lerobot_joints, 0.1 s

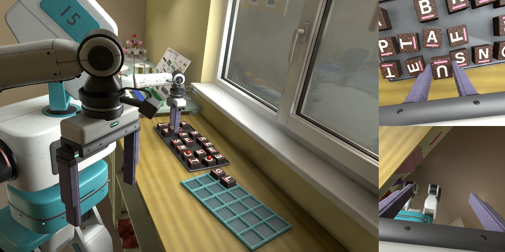R joints 155 28 -125 83 -37 102 -137, 401 -182 369, 0 0 -100, 0 -100 0, 128. L joints 90 139 -82 99 -89 97 14, 45 666 84, 1 0 -100, 81 -59 1, 44. Torso joints 277. Base. Camera 717 -503 726, -41 81 -42, 87 49 10
{"right_j1.pos": 155.1, "right_j2.pos": 27.8, "right_j3.pos": -124.9, "right_j4.pos": 83.1, "right_j5.pos": -36.8, "right_j6.pos": 101.6, "right_j7.pos": -137.2, "right_grip.pos": 100, "left_j1.pos": 90.4, "left_j2.pos": 139.0, "left_j3.pos": -82.5, "left_j4.pos": 98.8, "left_j5.pos": -88.8, "left_j6.pos": 97.5, "left_j7.pos": 13.7, "left_grip.pos": 35, "t1.pos": 276.9, "forward.pos": 0.0, "left.pos": 0.0, "turn_left.pos": 0.0}

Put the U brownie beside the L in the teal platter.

{"right_j1.pos": 155.0, "right_j2.pos": 27.8, "right_j3.pos": -124.9, "right_j4.pos": 83.2, "right_j5.pos": -36.8, "right_j6.pos": 101.6, "right_j7.pos": -137.2, "right_grip.pos": 100, "left_j1.pos": 90.1, "left_j2.pos": 137.1, "left_j3.pos": -81.7, "left_j4.pos": 101.1, "left_j5.pos": -88.1, "left_j6.pos": 98.0, "left_j7.pos": 9.0, "left_grip.pos": 35, "t1.pos": 276.9, "forward.pos": -0.1, "left.pos": -0.1, "turn_left.pos": 0.0}
